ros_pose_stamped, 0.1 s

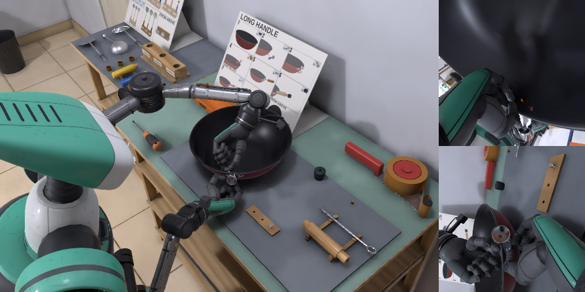R 493 123 81, 44 90 8, 76 -32 -57, 3, tips 18 34 106, 18 61 108, 6 44 73, -10 40 66, -22 40 59. L 498 134 91, -51 -78 -37, 46 -61 64, 0, tips 18 -38 106, 20 -54 108, 6 -45 63, -10 -43 56, -22 -42 51. Base. Camera 298 -659 952, 17 71 -68, 95 -30 -8
right_pose: {position: {x: 0.4933, y: 0.1227, z: 0.0814}, orientation: {x: -0.657, y: -0.170, z: -0.477, w: 0.559}}
right_gripper: {position: 0.0030}
right_thumb: {thumb_x: 0.0177, thumb_y: 0.0342, thumb_z: 0.1063}
right_index: {index_x: 0.0179, index_y: 0.0606, index_z: 0.1084}
right_middle: {middle_x: 0.0061, middle_y: 0.0438, middle_z: 0.0726}
right_ring: {ring_x: -0.0099, ring_y: 0.0401, ring_z: 0.0657}
right_little: {little_x: -0.0217, little_y: 0.0403, little_z: 0.0586}
left_pose: {position: {x: 0.4979, y: 0.1338, z: 0.0910}, orientation: {x: 0.824, y: 0.095, z: -0.357, w: 0.430}}
left_gripper: {position: 0.0000}
left_thumb: {thumb_x: 0.0184, thumb_y: -0.0377, thumb_z: 0.1061}
left_index: {index_x: 0.0199, index_y: -0.0544, index_z: 0.1082}
left_middle: {middle_x: 0.0064, middle_y: -0.0452, middle_z: 0.0625}
left_ring: {ring_x: -0.0098, ring_y: -0.0432, ring_z: 0.0558}
left_little: {little_x: -0.0219, little_y: -0.0419, little_z: 0.0510}
base: {forward: 0.0000, left: 0.0000, turn_left: 0.000}

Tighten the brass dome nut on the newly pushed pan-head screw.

right_pose: {position: {x: 0.4942, y: 0.1248, z: 0.0815}, orientation: {x: -0.658, y: -0.171, z: -0.476, w: 0.557}}
right_gripper: {position: 0.0025}
right_thumb: {thumb_x: 0.0176, thumb_y: 0.0339, thumb_z: 0.1063}
right_index: {index_x: 0.0179, index_y: 0.0596, index_z: 0.1074}
right_middle: {middle_x: 0.0061, middle_y: 0.0439, middle_z: 0.0735}
right_ring: {ring_x: -0.0100, ring_y: 0.0401, ring_z: 0.0657}
right_little: {little_x: -0.0216, little_y: 0.0398, little_z: 0.0589}
left_pose: {position: {x: 0.4979, y: 0.1335, z: 0.0908}, orientation: {x: 0.823, y: 0.094, z: -0.358, w: 0.431}}
left_thumb: {thumb_x: 0.0187, thumb_y: -0.0447, thumb_z: 0.1021}
left_index: {index_x: 0.0203, index_y: -0.0473, index_z: 0.1037}
left_middle: {middle_x: 0.0064, middle_y: -0.0444, middle_z: 0.0630}
left_ring: {ring_x: -0.0099, ring_y: -0.0434, ring_z: 0.0556}
left_little: {little_x: -0.0215, little_y: -0.0420, little_z: 0.0512}
